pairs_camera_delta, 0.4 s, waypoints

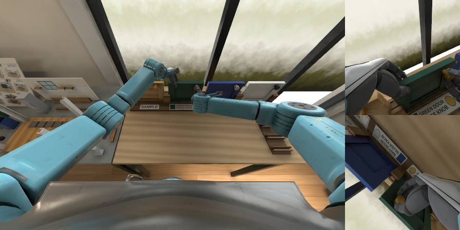R 141 -150 667, 0 -83 56, 7 56 83, 19, tips 14 30 124, 23 63 125, 6 64 125. L 19 -185 681, 43 51 75, 0 83 -56, 13, tips 14 -33 124, 24 -61 125, 5 -61 125. Base. Head 0 56. Camera 633, 0 -56 -83

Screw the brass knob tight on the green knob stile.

R: position x=+1 y=+0 z=+0 rotation rx=+0.0 ry=-6.5 rz=+4.4 grip=-15 thumb thumb_x=+2 thumb_y=+14 thumb_z=-4 index index_x=-1 index_y=-5 index_z=-2 middle middle_x=+0 middle_y=-6 middle_z=-3 | L: position x=+0 y=+1 z=+2 rotation rx=+0.4 ry=-0.1 rz=+0.1 grip=-13 thumb thumb_x=+1 thumb_y=-29 thumb_z=-11 index index_x=-4 index_y=+16 index_z=-7 middle middle_x=+0 middle_y=+12 middle_z=-6 | base forward=+0 left=+1 turn_left=+0.0
